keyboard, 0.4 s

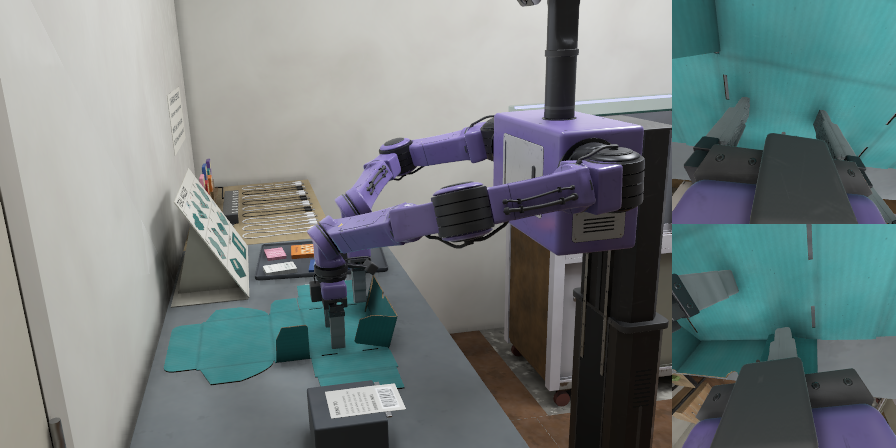R 21 589 1389, 1 97 -24, -15 24 96, 0. L -38 610 1259, 0 100 0, -14 0 99, 94. Base. Camera 624, -2 28 96, 100 6 0

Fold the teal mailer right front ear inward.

R> d7 f4 s3
